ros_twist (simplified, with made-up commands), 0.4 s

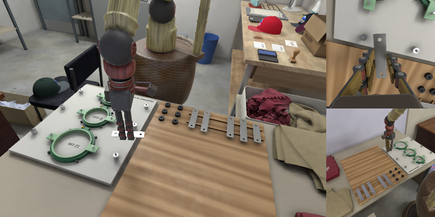R 555 280 106, -1 1 -100, -80 -60 0, 25. Base. Camera 832 615 559, -62 -45 -64, -61 79 4

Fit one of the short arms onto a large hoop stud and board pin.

twist: {linear: {x: 0.147, y: -0.085, z: -0.060}, angular: {x: -0.01, y: 0.01, z: -0.57}}
gripper: {position: 0.000}
cmd_vel: {linear: {x: 0.000, y: 0.000}, angular: {z: 0.000}}
